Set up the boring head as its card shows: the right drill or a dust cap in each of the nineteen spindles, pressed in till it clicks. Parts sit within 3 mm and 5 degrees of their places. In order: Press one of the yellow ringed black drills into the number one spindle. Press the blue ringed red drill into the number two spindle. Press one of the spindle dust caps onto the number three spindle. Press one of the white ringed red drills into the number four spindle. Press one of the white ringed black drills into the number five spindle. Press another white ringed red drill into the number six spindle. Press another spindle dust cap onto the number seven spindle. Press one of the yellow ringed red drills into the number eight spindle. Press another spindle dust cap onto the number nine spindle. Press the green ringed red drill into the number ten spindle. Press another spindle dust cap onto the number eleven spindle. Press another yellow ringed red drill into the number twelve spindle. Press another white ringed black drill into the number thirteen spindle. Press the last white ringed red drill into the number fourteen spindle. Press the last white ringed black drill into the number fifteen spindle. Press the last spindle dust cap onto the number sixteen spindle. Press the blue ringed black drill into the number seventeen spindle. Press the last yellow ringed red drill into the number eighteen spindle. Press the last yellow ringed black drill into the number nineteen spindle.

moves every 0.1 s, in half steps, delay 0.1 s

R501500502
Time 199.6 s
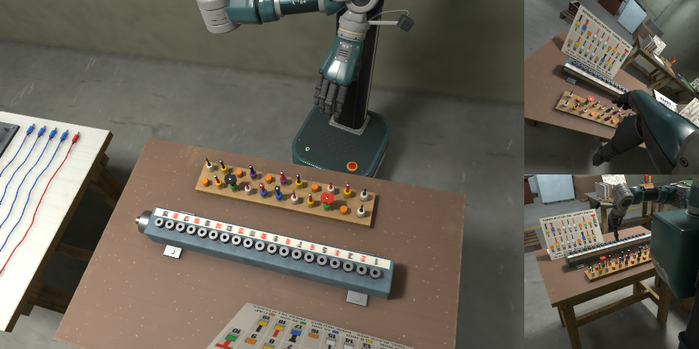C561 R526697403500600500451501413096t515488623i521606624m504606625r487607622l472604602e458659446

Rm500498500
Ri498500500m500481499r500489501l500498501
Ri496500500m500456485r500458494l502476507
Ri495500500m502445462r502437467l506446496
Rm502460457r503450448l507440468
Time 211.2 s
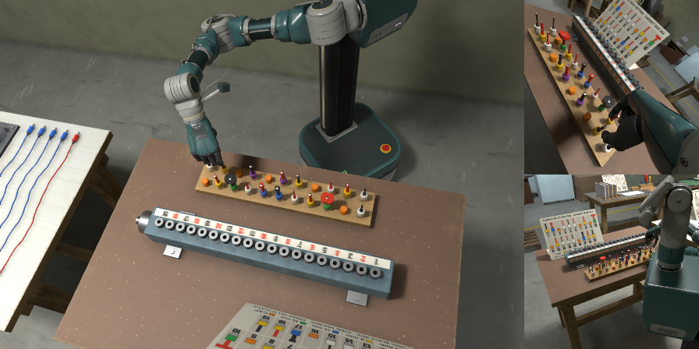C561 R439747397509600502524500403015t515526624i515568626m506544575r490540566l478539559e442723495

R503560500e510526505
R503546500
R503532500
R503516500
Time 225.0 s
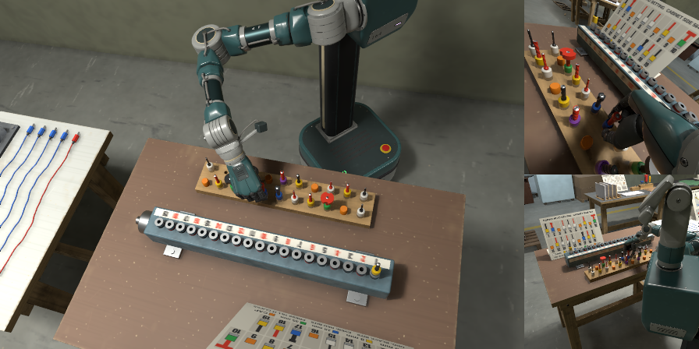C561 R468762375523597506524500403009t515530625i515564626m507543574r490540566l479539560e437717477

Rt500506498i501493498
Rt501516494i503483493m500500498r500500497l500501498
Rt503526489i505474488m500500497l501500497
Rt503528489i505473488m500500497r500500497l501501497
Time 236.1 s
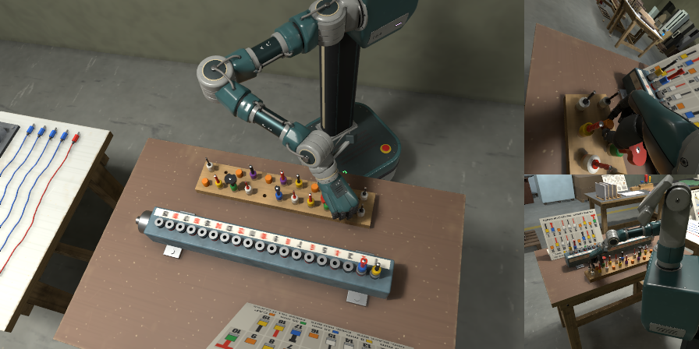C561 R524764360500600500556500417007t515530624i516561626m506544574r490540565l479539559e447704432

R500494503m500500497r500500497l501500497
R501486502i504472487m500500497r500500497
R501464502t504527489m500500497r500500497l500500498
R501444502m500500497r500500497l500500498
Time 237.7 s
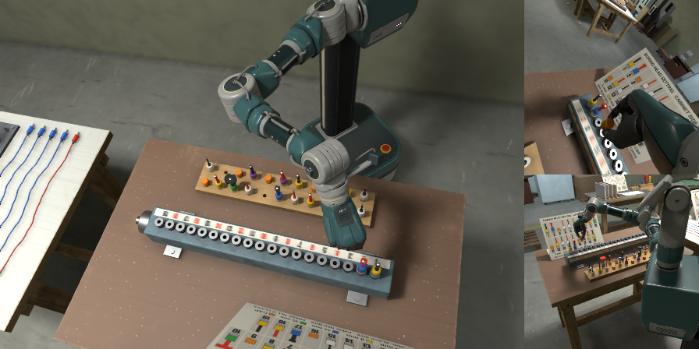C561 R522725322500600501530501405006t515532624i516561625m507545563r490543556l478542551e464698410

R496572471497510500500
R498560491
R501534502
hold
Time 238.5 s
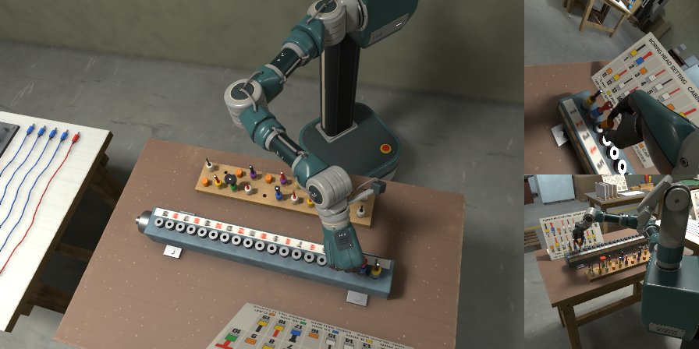C561 R521739316501600500524500403006t515532624i516561625m507545562r490543556l478542551e467701407

R500498503
R501502502498500501500
R503504500
R503504500498500501500
R501506502
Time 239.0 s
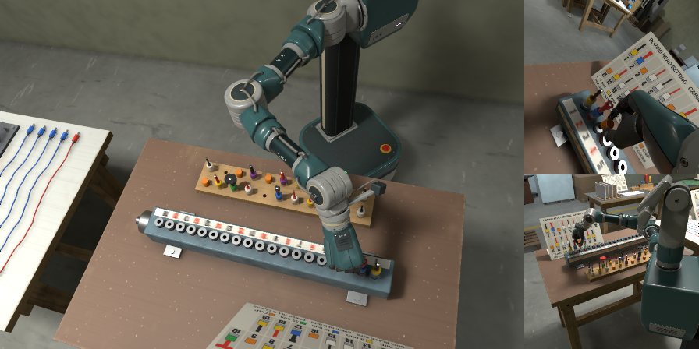C561 R522740316500600499524499403006t515532624i516561625m507545562r490543556l478542551e467701407

R500508503
R500508503
R500508503
R500510503
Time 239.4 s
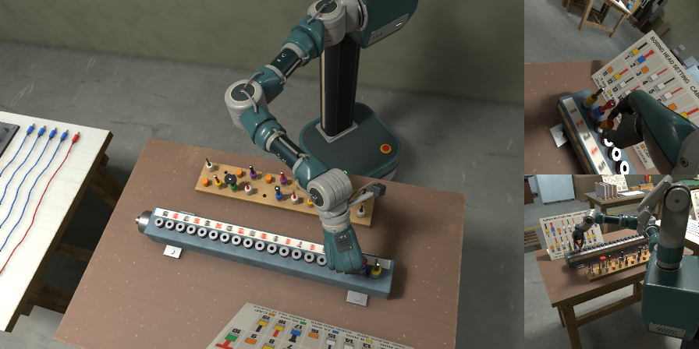C561 R521742315500600499524499403006t515532624i516561625m507545562r490543556l478542551e467701407

R500512503
R500512503
R501510502
R501510502
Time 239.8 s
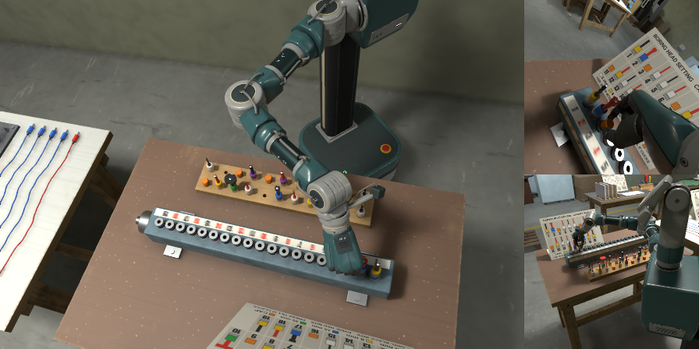C561 R521745316500600499524499403006t516532624i516561625m507545562r490543556l478542551e467702407

R500514503498500501500
R500518503
R500522503
R500526503
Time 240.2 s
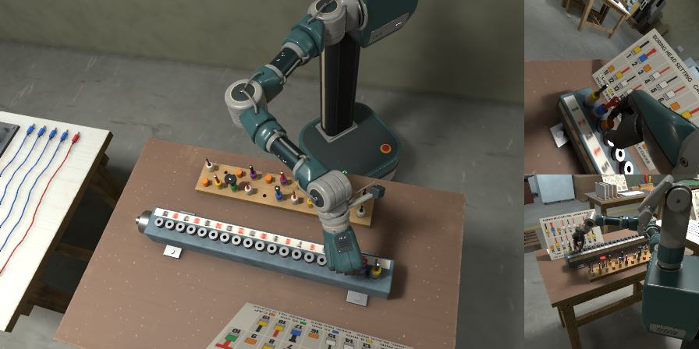C561 R522745316500600498524498403006t515532624i516561625m507545562r490543556l478542551e467702407

R498530501
R500500500500500500500
hold
hold
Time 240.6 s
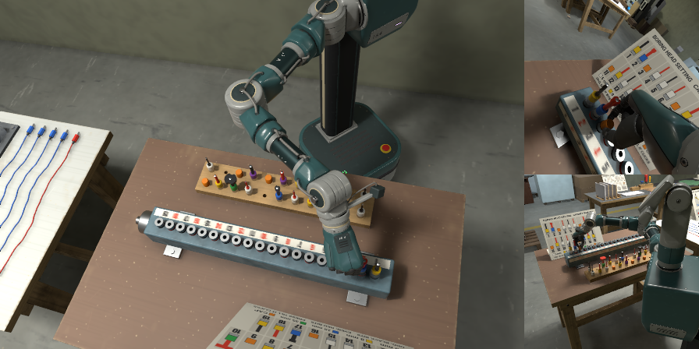C561 R522745315500600498524498403007t516531624i516560625m507545562r490543556l478542551e467703407

hold
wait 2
R500502503501500502500
R500496503
R500492503t502529489
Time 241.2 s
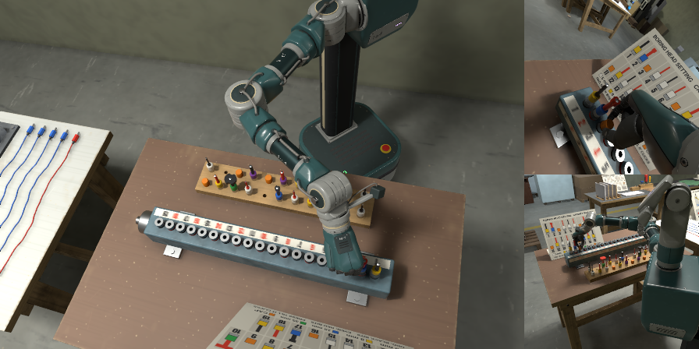C561 R522745315499600498524498403007t516531624i516560625m507545562r490543556l478542551e467702407

R500490503
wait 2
R500492503t501515495i502486495
R500494503t500499500i500499500
R500492503i500501500
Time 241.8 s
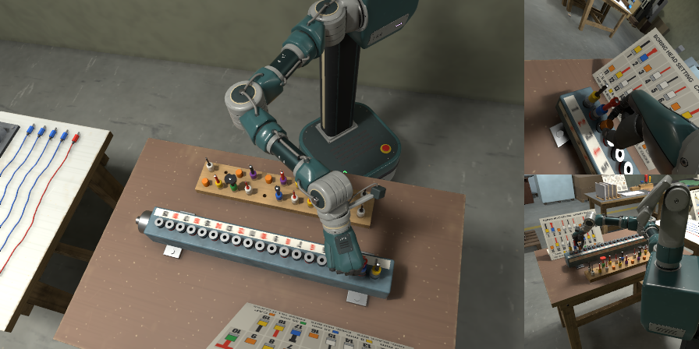C561 R522745315499600499524499403007t516531624i516560625m507545562r490543556l478542551e467702407

R500492503t500499500i500501500
R500492503t500499500i500501500
R501490504t500498500i500502500
R501470507t500496500i500505500m500499504r500498504l500499503
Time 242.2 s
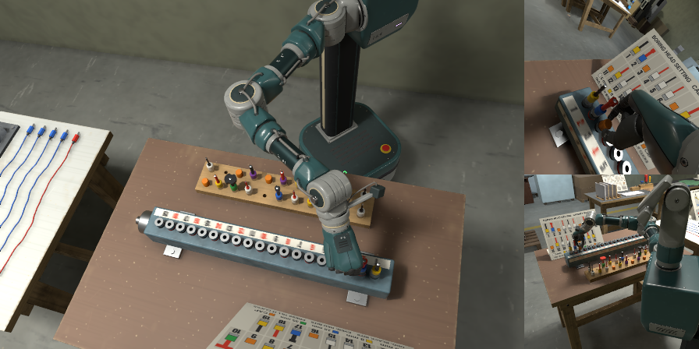C561 R521744315499600498524498403011t516528624i516563626m507545562r490543556l478542551e467702407

R496454517502500499500t500497500r500499503
R477458547502498496500m500499509r500498507l501498506
R458474577502496496500l501499503
R448492593502492493500m500500506r500500504
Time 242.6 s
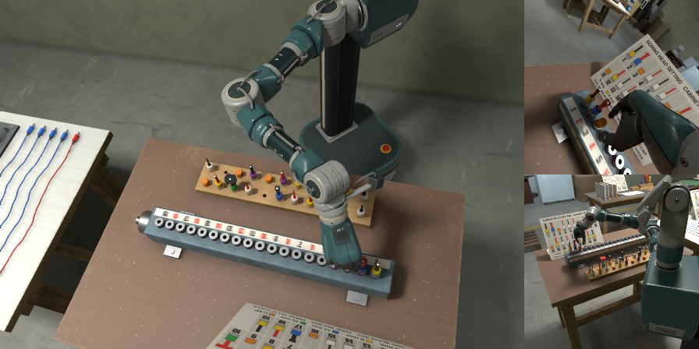C561 R519737320501600499525499403016t515525624i516568626m507543568r490541560l478540554e464701410

R448506596505490490500i499500500r500500502l500500502
R450512594506490489500r500500502
R450514594506490489500t500501500m499500501
R450514594505488490500r500500501l501500502
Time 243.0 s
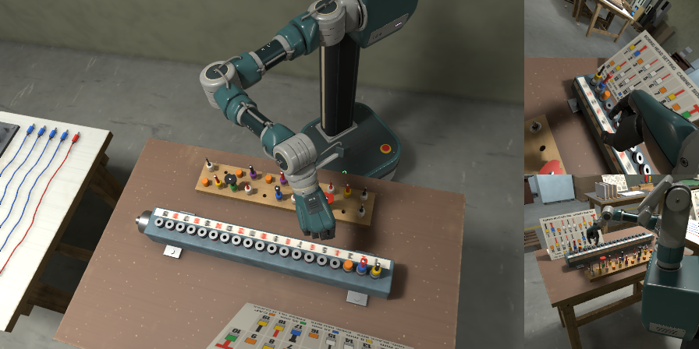C561 R508737339507600501530499405016t515525624i515568626m507543573r490541565l478539558e449702428

R450514594505488490500
R450518594505490490500
R453522589505492490500
R464526571
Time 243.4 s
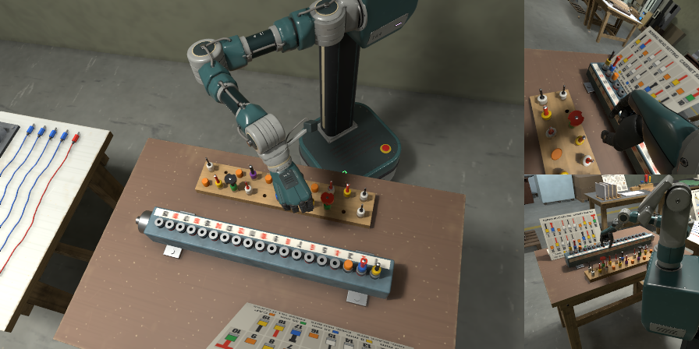C561 R497740358513599505538499407015t515526624i515568626m506543574r490541566l479539559e439702449

R474526549502496496500
R488518526
hold
R503502500501500502500
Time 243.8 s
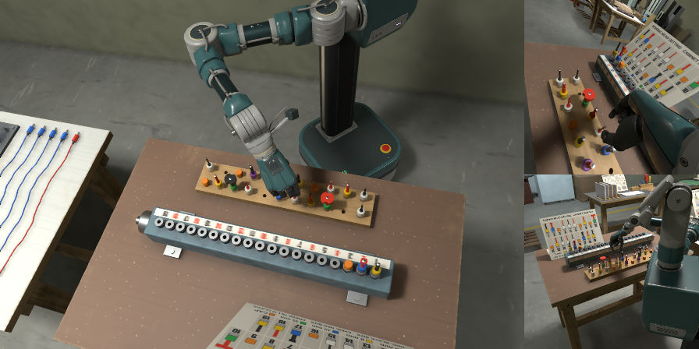C561 R491745370517598506540499408015t515526624i515568626m506543574r490541566l479539559e437702463

Re500530497
R501500502e502528496
hold
hold
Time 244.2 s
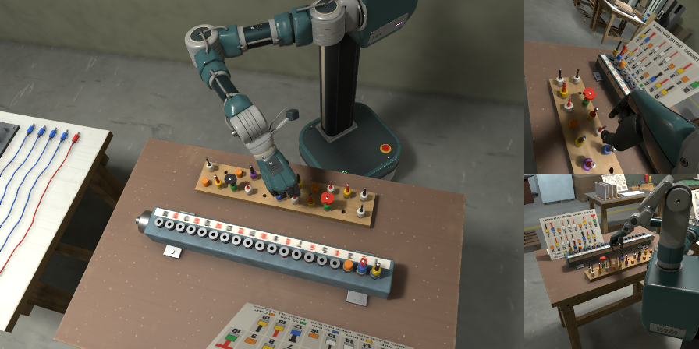C561 R491745370516598507540500408015t515526624i515568626m506543574r490541566l479539559e437705462

R503516500
R503538497
R502558499
R501564502
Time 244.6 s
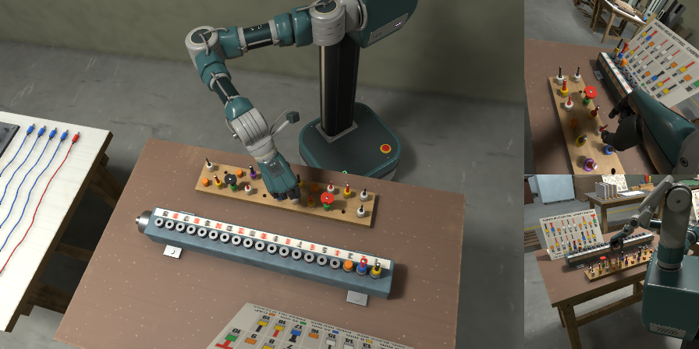C561 R491749369516598507540500408015t515526624i515568626m506543574r490541566l479539559e437705462

R501556502
R501540502
R501520502
R501506502
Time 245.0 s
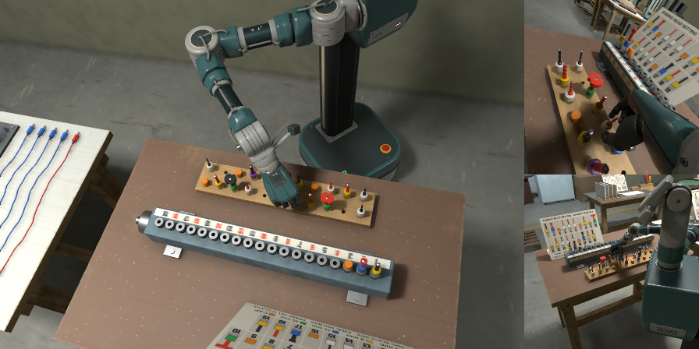C561 R491761369516598507540500408015t515526624i515568626m506543574r490541566l479539559e437704461

hold
R501498502501500502500
Re502508496
hold
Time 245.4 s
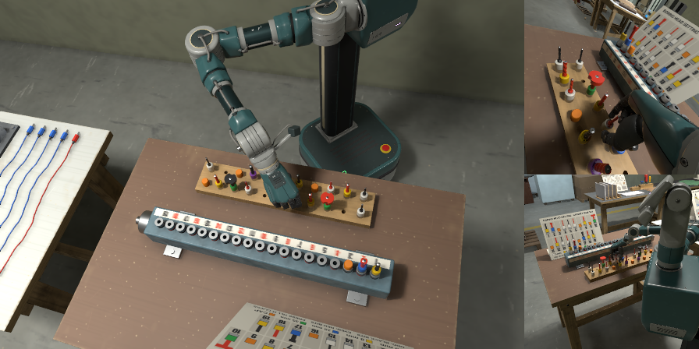C561 R491761369516598507540500408015t515526624i515568626m506543574r490541566l479539559e437705461

hold
R501502502t499503500i500496500
R501504502t500505500i501493500
Rt500505500
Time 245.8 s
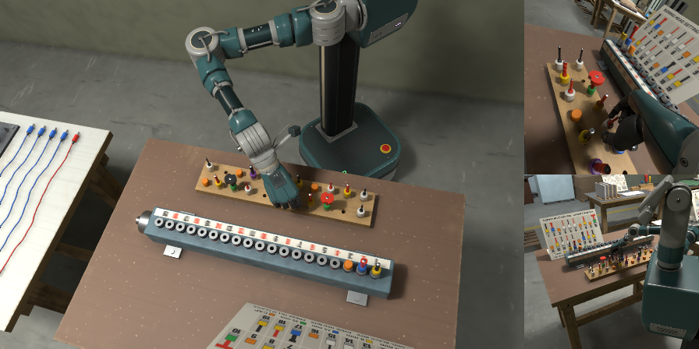C561 R491762369516598507540500408014t515526624i515568626m506543574r490541566l479539559e437705461

Rt500505500i501493500
R501500502t500500499i500497499
Rt501510497i502488496m500500499r500500499l500500499
Rt502521493i503478491m500500497r500500497l500500497
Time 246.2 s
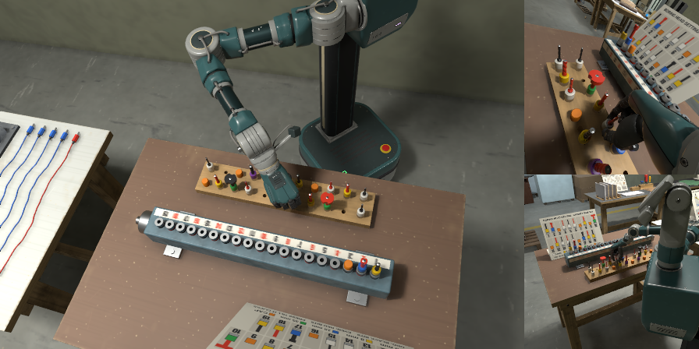C561 R491762369516598507540500408008t515530624i516562626m506543574r490541566l479539559e437705461

Rt503529489i504473488
R503492503t503528489i505474488m500500497r500500497l501500497
R503484503t503528489i505474488m500500497r500500497l501501498
R501464502i504473488m500500497l501501498
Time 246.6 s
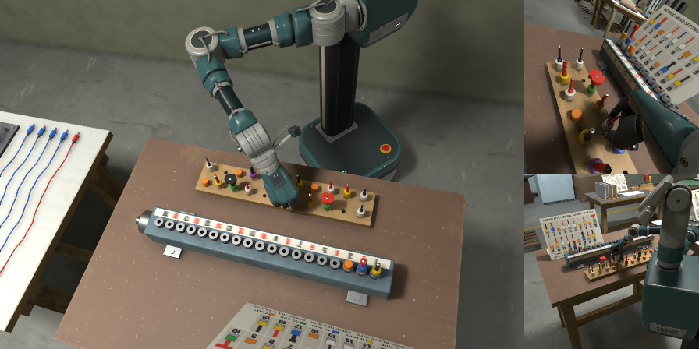C561 R491761369516598507540500408005t515532624i516560625m506544571r490541562l479539556e437705461

R503444497m500500497r500500497l500500498
R510426481
R520420459m500500497r500501497l500500498
R533434434500502500500
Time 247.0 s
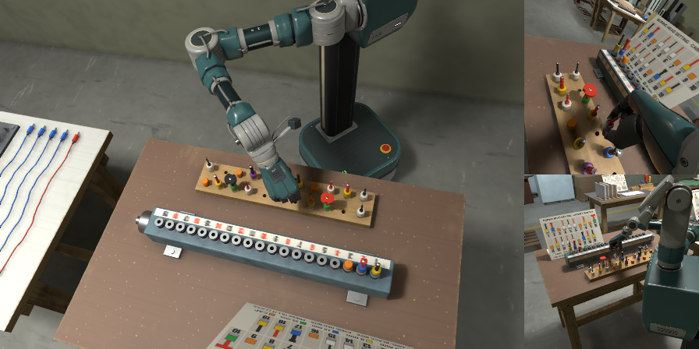C561 R492747365516598507540500408006t515531624i516560625m506544567r490541559l479540553e438704457

R540452418500504500500m500500497l500501498
R542468408500506500500m500500497r499501498
R543476407497506500500
R543480407497506500500m500501499r500501499l500501499
